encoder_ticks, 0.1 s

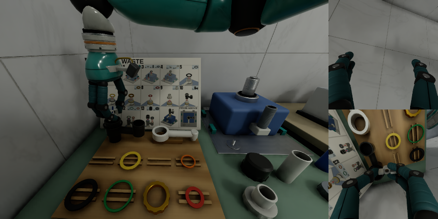R joints 88 39 -65 96 78 -91 -63, 481 -39 131, 3 4 -100, -73 68 1, 17, tips 0 -17 145, 12 17 146, -12 17 146. L joints 165 -17 43 58 98 104 -166, 357 35 901, 91 40 -9, 0 -23 -97, 126, tips 0 75 145, 12 -74 147, -12 -74 147. Torso joints 446. Base. Head -27 29. Camera 186 -41 280, 78 -40 -48, -46 -89 0
3047,2488,1308,3136,2934,1018,1326,17,0,-17,145,12,17,146,-12,17,146,3922,1854,2538,2711,3165,3226,159,126,0,75,145,12,-74,147,-12,-74,147,446,0,0,2048,1739,2373

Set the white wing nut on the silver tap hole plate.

3004,2583,1320,3210,2937,1025,1464,3,0,-6,141,12,8,143,-12,9,143,3926,1857,2538,2707,3165,3226,160,126,0,75,145,12,-74,147,-12,-74,147,446,0,0,2048,1739,2373
